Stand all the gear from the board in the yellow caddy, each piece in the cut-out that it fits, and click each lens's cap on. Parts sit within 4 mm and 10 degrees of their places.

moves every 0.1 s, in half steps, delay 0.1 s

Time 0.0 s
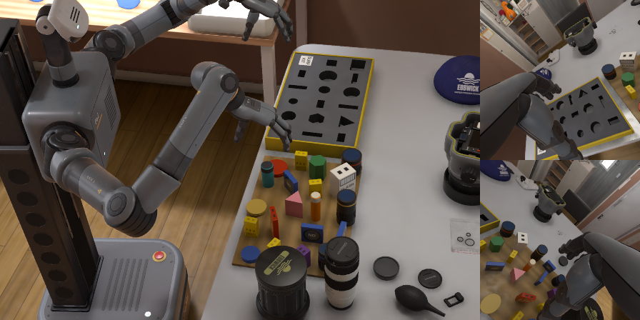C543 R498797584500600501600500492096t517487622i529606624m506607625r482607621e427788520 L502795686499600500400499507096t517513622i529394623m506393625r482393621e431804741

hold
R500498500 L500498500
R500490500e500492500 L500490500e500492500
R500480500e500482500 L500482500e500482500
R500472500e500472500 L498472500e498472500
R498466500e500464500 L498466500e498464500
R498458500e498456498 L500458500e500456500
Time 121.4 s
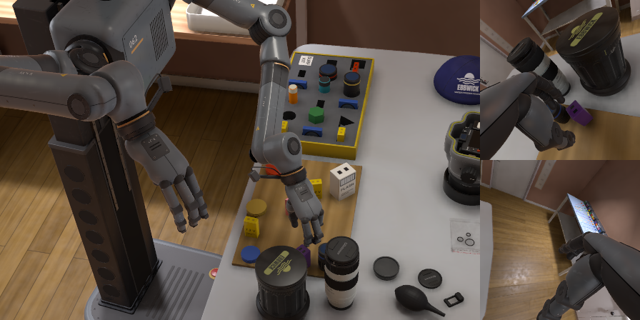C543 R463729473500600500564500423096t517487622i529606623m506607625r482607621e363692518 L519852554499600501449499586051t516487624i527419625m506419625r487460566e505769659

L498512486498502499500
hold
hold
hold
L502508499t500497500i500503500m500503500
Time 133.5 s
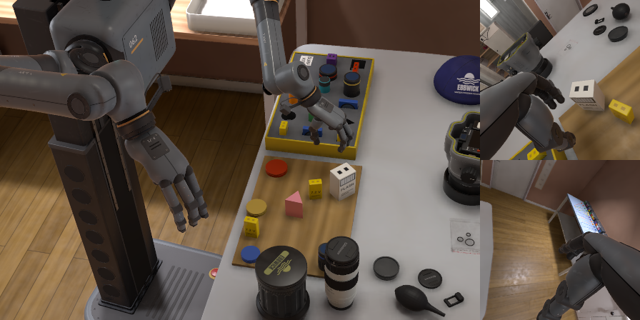C543 R462729473500600500564500423096t517487622i529606623m506607625r482607621e363692518 L541846626499600500406499535054t516489623i527419624m506419625r487460566e495754711

L490502393500498500500e528544422
L490504393e525542417
L488504394e520538414
L488506394e513534411
L490506393e510530406
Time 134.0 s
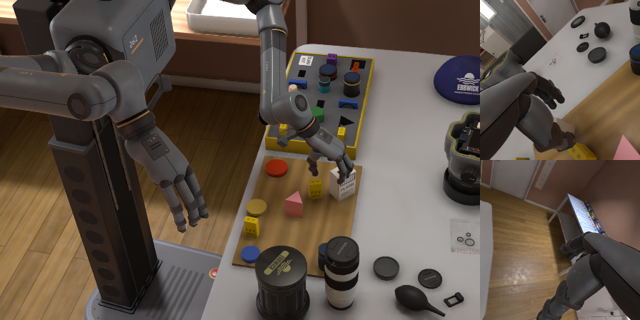C543 R462729473500600500564500423096t517487622i529606623m506607625r482607621e363692518 L538847597499600500406499534054t516489623i527419624m506419625r487460566e503766690

L490508393e503526404
L490506393e498522401
L490506393e491516399
L488508395e485512398
L489508406e481508406
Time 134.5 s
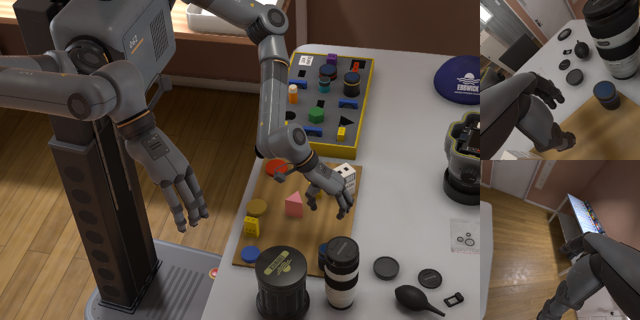C543 R463729473500600500564500423096t517487622i529606623m506607625r482607621e363692518 L535849568499600501406499534054t516489623i527419624m506419625r487460566e503772663

L490510418e477504415
L492516442e480496435
L497518466e486496456
L500512485498500501500
hold
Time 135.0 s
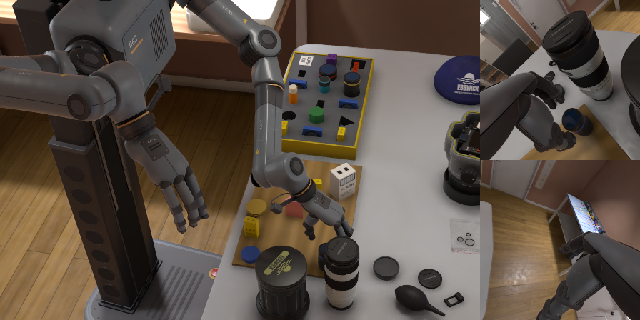C543 R462729473500600500564500423096t517487622i529606623m506607625r482607621e363692518 L533853549499600501406499535054t516489623i527419624m506419625r487460566e498773642

L500500500
hold
L500502500
L502510499
L502520499
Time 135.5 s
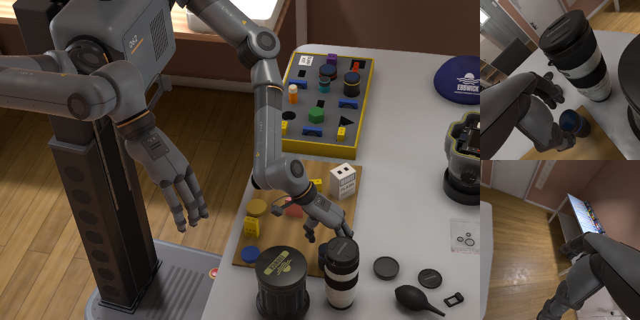C543 R462729473500600500564500423096t517487622i529606623m506607625r482607621e363692518 L533854548499600500406499534054t516489623i527419624m506419625r487460566e497773642

L500532500
L500538500
L501530502
L500516500
L500506500
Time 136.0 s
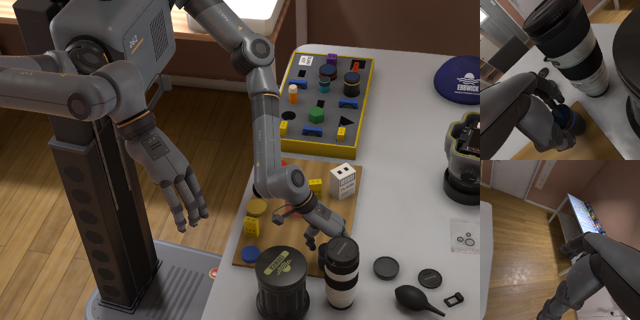C543 R463729473500600500564500423096t517487622i529606623m506607625r482607621e363692518 L534861548499600500406499534054t516489623i527419624m506419625r487460566e494776639

hold
L501500502
hold
Lt500496500i500503500m500503500
Lt500494500i500505500m500505500
Lm500505500
Lt500495500i500505500m500505500
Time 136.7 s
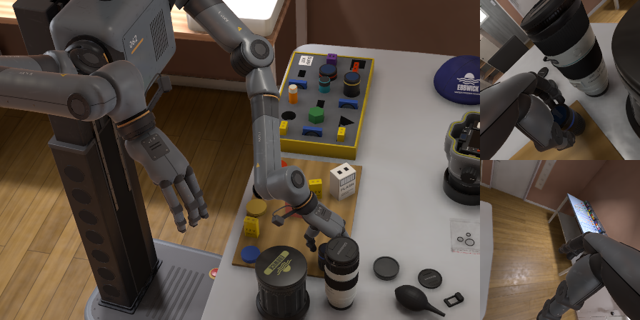C543 R463729473500600500564500423096t517487622i529606623m506607625r482607621e363692518 L533862548499600500406499535048t516486623i526421624m506421625r487460566e493776638

Lt500496500i500504500m500505500
Lt500496500i500504500m500505500
Lt500496500i500504500m500505500
Lt501497500i500501500m500502499
Lt501488498i500504499m500505498r500500498
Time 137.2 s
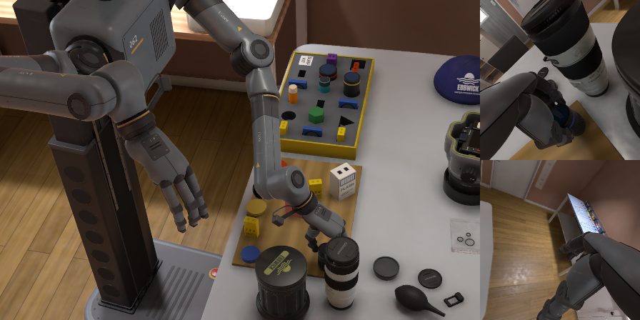C543 R463729473500600500564500423096t517487622i529606623m506607625r482607621e363692518 L534862548499600500406499535039t516482624i526426624m506427625r487460566e493776638

Lt502479495i499508498m500509496r500500497
L500498500t502477494i499510498m500511496
L499482502t502477494i499512498m500512496r500500497
L498462509r500500497
L496450530e536482550
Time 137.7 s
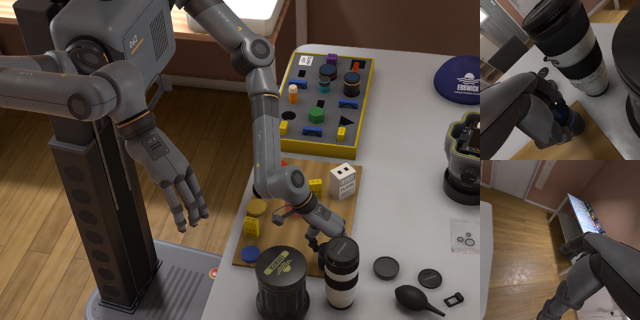C543 R463729473500600500564500423096t517487622i529606623m506607625r482607621e363692518 L533861549499600500406499534035t517479623i526427624m506428624r487460563e494776639

L492448556r500500497e543480575
L490450579e540482595
L488456594e531484606
L488460599m500512497r500499498e523482606
L486462601e514478604
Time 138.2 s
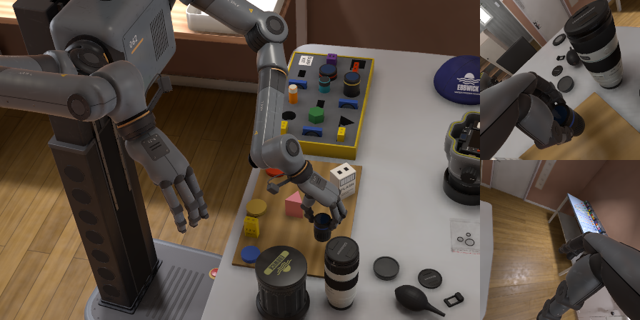C543 R463729473500600500564500423096t517487622i529606623m506607625r482607621e363692518 L531848564499600499406499534035t516479623i526427624m506428624r487460559e503771660

L486464601e505474602
L486472601r500499499e498470600
L487484605e489470598
L486494608e481470596
L486498608e475468592
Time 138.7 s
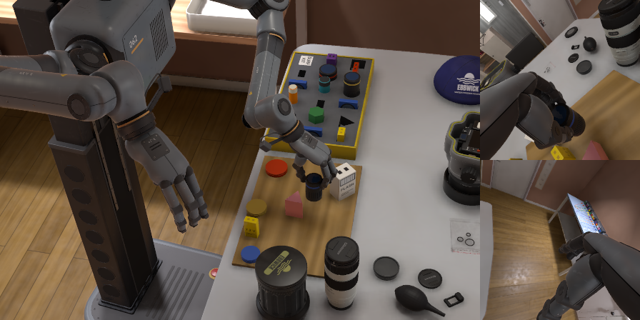C543 R463729473500600500564500423096t517487622i529606623m506607625r482607621e363692518 L528840591499600499406499535035t516479623i526427624m506428625r487458557e504765688

L485500606e470462589
L485500606e465456584
L485500606e459452579
L486500608e455446577
L485500606e452446567
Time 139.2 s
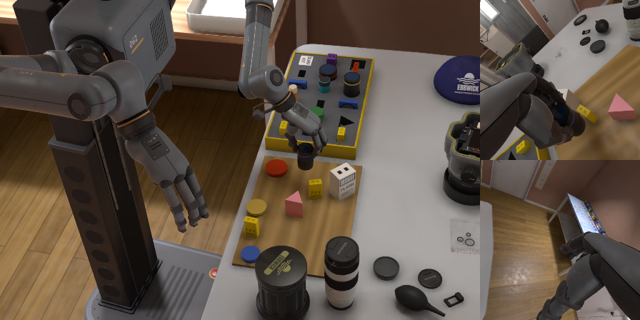C543 R463729473500600500564500423096t517487622i529606623m506607625r482607621e363692518 L524839620499600500406499534035t516479623i526427624m506428625r487458557e495754712

L485500606e450442559
L485500606e448436553
L487498605e450430545
L487498605
L485500606
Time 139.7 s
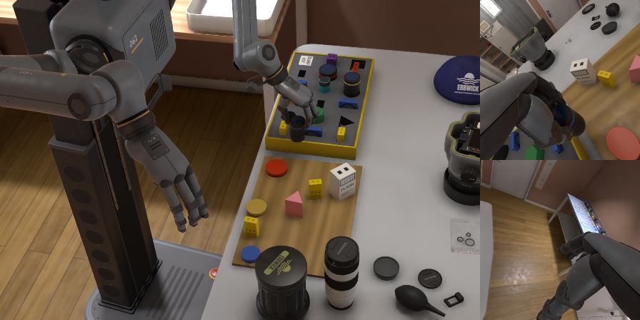C543 R463729473500600500564500423096t517487622i529606623m506607625r482607621e363692518 L520839649499600500406499534035t516479623i526427624m506428625r487458557e482737728

L487502605
L487506605500500500500
L488514601
L488530586
L491542567
